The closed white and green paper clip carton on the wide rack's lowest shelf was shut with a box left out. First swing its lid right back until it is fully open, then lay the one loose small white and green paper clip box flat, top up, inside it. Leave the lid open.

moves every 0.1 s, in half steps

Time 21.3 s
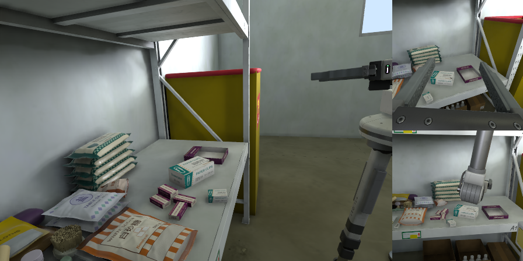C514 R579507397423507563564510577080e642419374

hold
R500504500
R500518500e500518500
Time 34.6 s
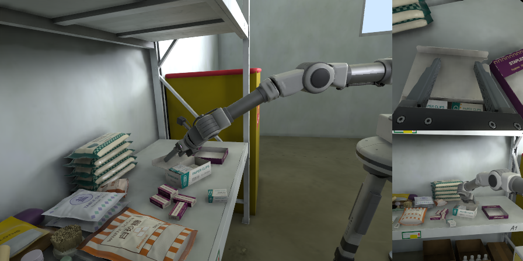C514 R473578453444560557572500570060e588507419

hold
hold
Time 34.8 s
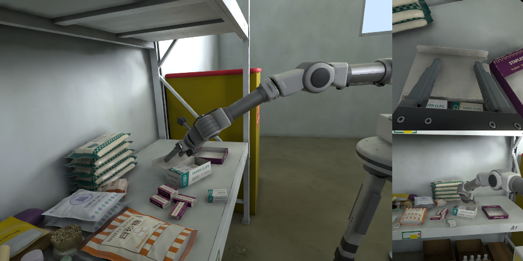C514 R474579453444560557572500570060e588507419

hold
R514476485499490496500
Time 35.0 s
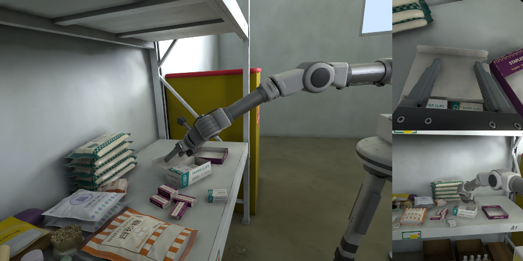C514 R474579453444560557571500570060e588507419

R531452470497480493500e513376495
R545434453496472491500e526348493
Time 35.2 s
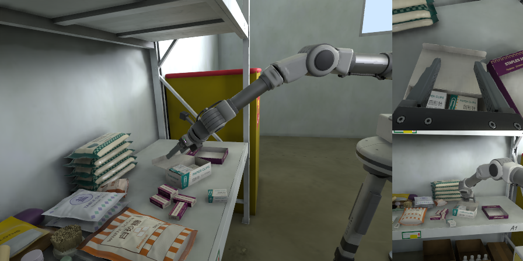C514 R477572450441562552565499576060e589495418

R557450437494470489500
R565460420494468489500
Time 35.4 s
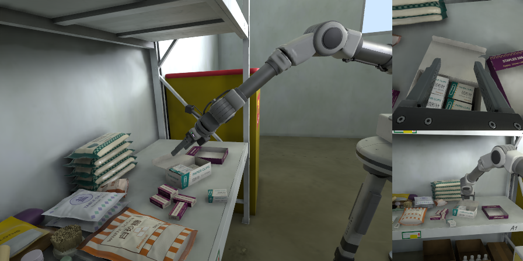C514 R483568443438565544557498582060e592481417

R568474413495470487500
R567488410495470487500
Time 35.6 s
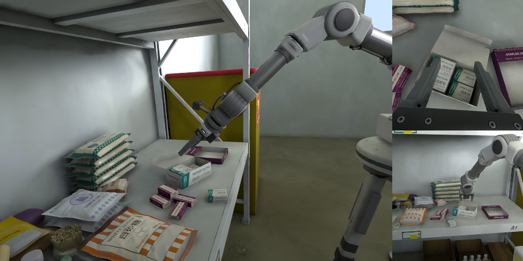C514 R490565434437568536548497588060e597471414

R566496406495468487500
R568506404495468487500
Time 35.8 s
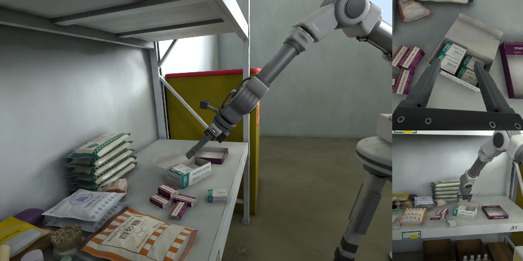C514 R496565425436572528537497593060e600465411

R568512406494468489500
R567522408494468489500
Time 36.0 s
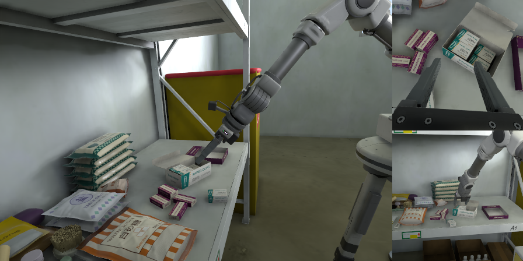C514 R503566416436574520527498596060e604460408

R565530408494468489500
R564542412495468487500
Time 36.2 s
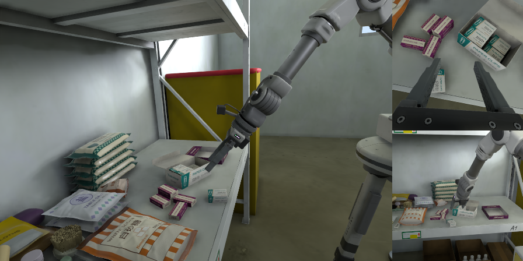C514 R509570406437577511516498599060e606458404

R563552416495468487500
R548546439496474491500
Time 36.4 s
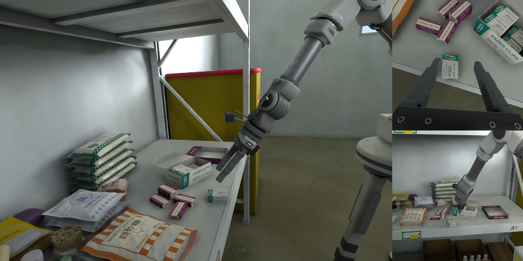C514 R516575398440580504505499600060e606457405

R526526467
hold
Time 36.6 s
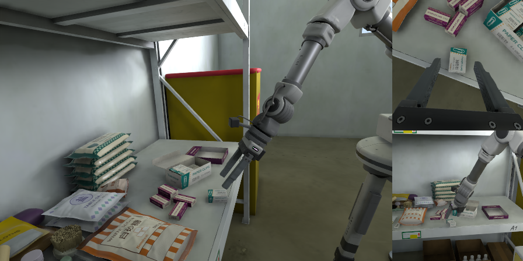C514 R517577396440580501502500600060e605457409

hold
hold
R500500500
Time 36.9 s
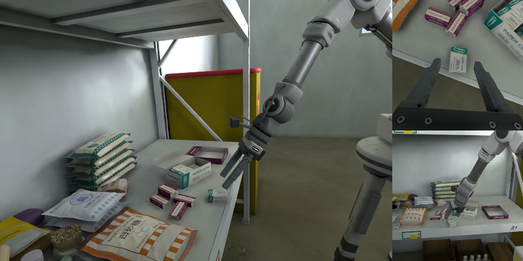C514 R517577396441580501502500600060e605457409

R498504500500500498497
R487526501
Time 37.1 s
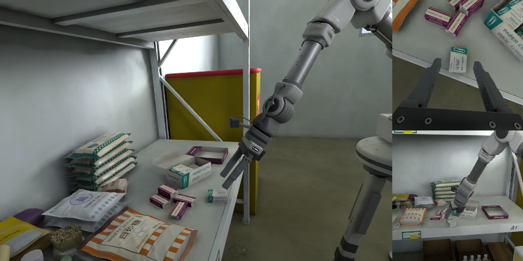C514 R517577396441581501502500600057e605458408

R476548505500500498495
R474558507
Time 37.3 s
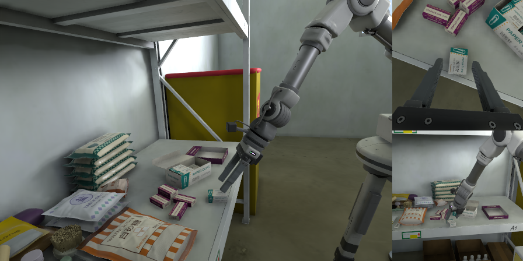C514 R515581396442581501502500600052e603462408

R477548501
R484534500
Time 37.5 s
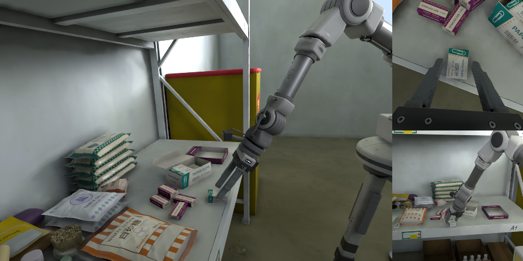C514 R513587397442581501502500600052e600466408

R488520499
hold
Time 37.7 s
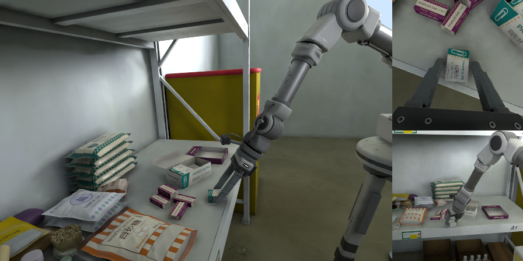C514 R512589397442581501502500600052e598469409

hold
hold
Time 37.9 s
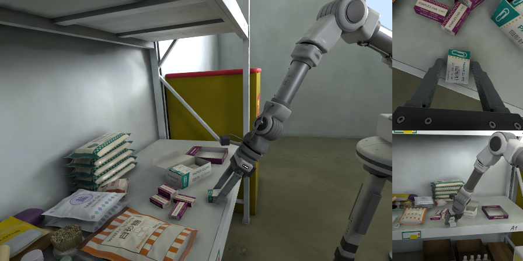C514 R511589396442581501502500600052e598469409

R500500502500500500481
hold
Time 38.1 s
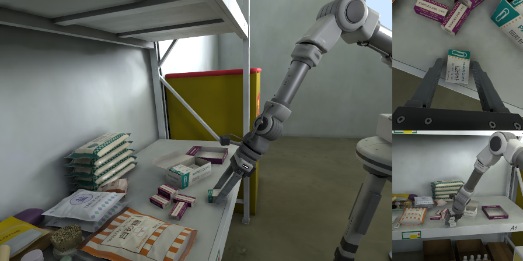C514 R511589397442581501502500600045e598469409

hold
R500500500500500500492
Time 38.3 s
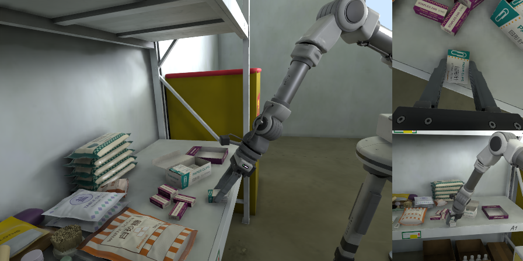C514 R511589397442581501502500600038e598469409

hold
hold
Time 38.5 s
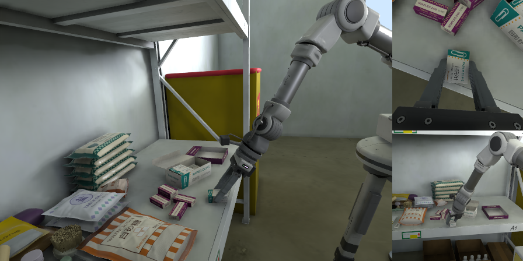C514 R511589397442581501502500600037e598469409

R502488502500510500504
R499472506500520500500
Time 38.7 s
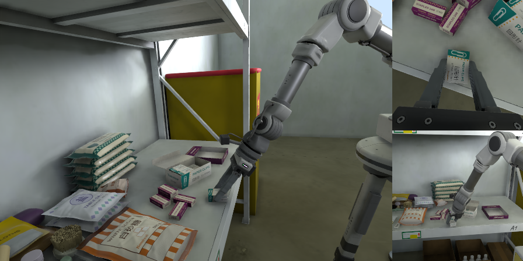C514 R511588397442581503506500600037e599469407

R497456505500526502500
R492448508500530502500
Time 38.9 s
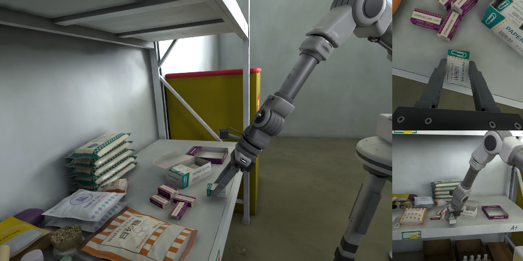C514 R511583398441581508515500599037e602467400

R492448517500536500500
R487448524500538500500
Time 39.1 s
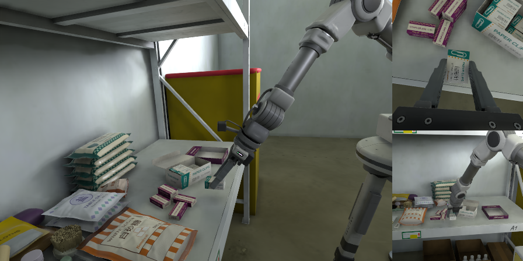C514 R510578399443581516527500596037e602464402

R481452529500538500500
R476460536500538500500
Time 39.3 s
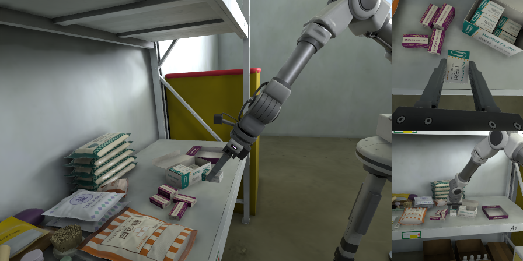C514 R508573402446581523539500592037e602463405

R471468541500538500500
R466480544500538500500
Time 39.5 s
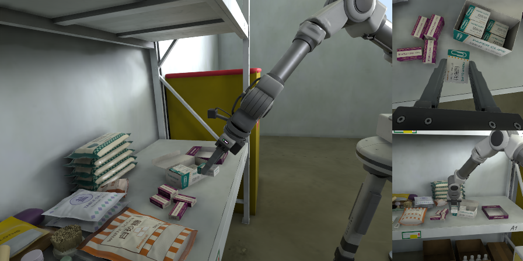C514 R505570407449581530551500586037e601464407

R463486545500538500500
R463494547500538500500
